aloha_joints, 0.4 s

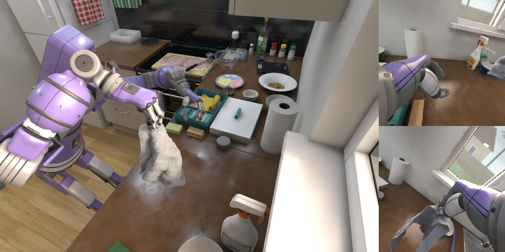R joints 154 35 -77 90 75 -92 53, 570 -120 363, 26 0 -97, 97 0 26, 0, tips 17 38 125, 22 52 126, 7 51 126, -13 47 122. L joints 96 56 -43 104 83 -58 54, 590 151 163, 6 -71 -71, -100 0 -9, 35, tips 15 -22 124, 21 -71 125, 4 -72 125, -12 -72 122. Torso joints 369. Base. Camera 815 -534 754, -25 71 -66, 96 29 -5
[1.673, 0.983, -0.756, 1.811, 1.445, -1.017, 0.938, 0.36, 0.015, -0.022, 0.124, 0.021, -0.071, 0.125, 0.004, -0.072, 0.125, -0.012, -0.072, 0.122, 2.693, 0.609, -1.341, 1.567, 1.305, -1.608, 0.923, 0.00, 0.017, 0.038, 0.125, 0.022, 0.052, 0.126, 0.007, 0.051, 0.126, -0.013, 0.047, 0.122, 0.369, 0.000, 0.000, 0.000]

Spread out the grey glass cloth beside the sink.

[1.673, 0.983, -0.756, 1.811, 1.445, -1.017, 0.938, 0.37, 0.015, -0.021, 0.124, 0.021, -0.071, 0.125, 0.004, -0.072, 0.125, -0.012, -0.073, 0.122, 2.693, 0.609, -1.341, 1.567, 1.305, -1.608, 0.923, 0.00, 0.021, 0.080, 0.102, 0.018, 0.026, 0.113, 0.005, 0.038, 0.119, -0.013, 0.048, 0.122, 0.369, 0.000, 0.000, 0.000]
